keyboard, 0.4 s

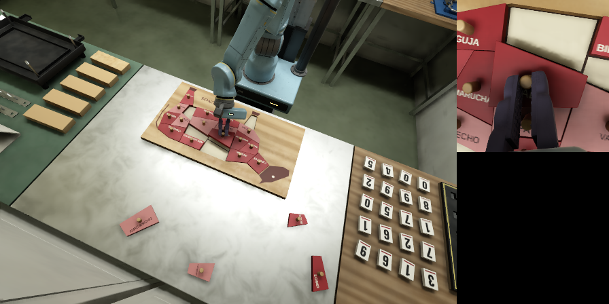R 43 637 433, -1 77 -64, -100 0 1, 10. Base. Camera 697, 9 87 48, 99 -10 0

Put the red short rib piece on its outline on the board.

> f9 s4 q1 x10
